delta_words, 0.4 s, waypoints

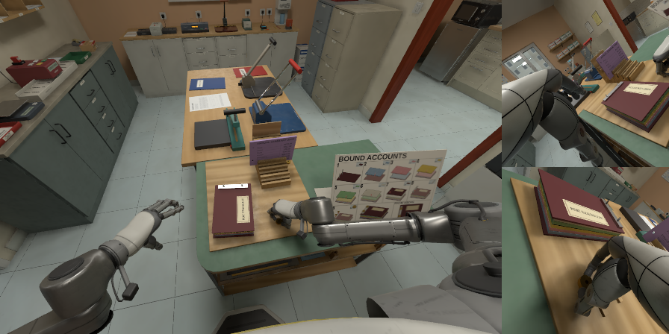R 114 730 355, -2 100 1, -78 -2 63, 10, tips 17 32 122, 18 68 124, 7 48 68, -11 47 61. L -241 540 246, 16 89 42, -32 45 -83, 104, tips 9 10 133, 25 -112 135, 6 -113 135, -11 -113 131. Base. Head -10 48. Camera 1604, 0 74 67, 100 0 0

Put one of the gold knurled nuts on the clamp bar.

R left 8 up 45 away 4 cw 2 close 10t501506498i501494498m500500500r500499500 L right 0 B500500500 E499500
